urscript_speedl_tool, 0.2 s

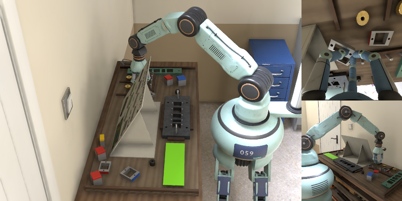R -87 1095 1765, 0 100 1, 70 0 71, 6, tips 0 -16 145, 6 7 142, -5 7 142. Base. Camera 1165, -2 56 83, 100 3 0

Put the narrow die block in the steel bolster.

speedl(in_tool([-0.059, 0.199, -0.051, 0.00, 0.00, 0.00]), a=5)
rq_move(232)
set_thumb([0.000, 0.032, -0.022])
set_index([-0.030, -0.015, -0.030])
set_middle([0.029, -0.016, -0.034])
set_base([0.000, 0.000, 0.00])
